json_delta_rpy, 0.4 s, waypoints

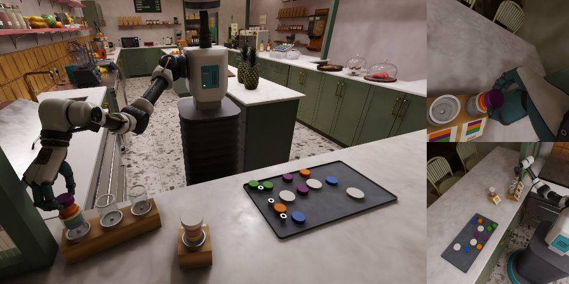R 599 -529 194, 1 0 -100, 93 -37 0, 34, tips 16 21 124, 24 70 125, 6 70 125, -10 43 56, -22 42 51. Base. Camera 1097 -246 580, -85 21 -48, 25 97 -2

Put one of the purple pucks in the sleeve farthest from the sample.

{"arm": {"position": {"x": 1.5, "y": 0.5, "z": -24.8}, "grip": 0.19, "thumb": {"thumb_x": 4.1, "thumb_y": 42.5, "thumb_z": -17.1}, "index": {"index_x": -3.2, "index_y": -22.1, "index_z": -7.0}, "middle": {"middle_x": -1.2, "middle_y": -20.3, "middle_z": -8.3}, "ring": {"ring_x": 0.0, "ring_y": 0.9, "ring_z": -0.5}, "little": {"little_x": -0.2, "little_y": 0.0, "little_z": -0.3}}}
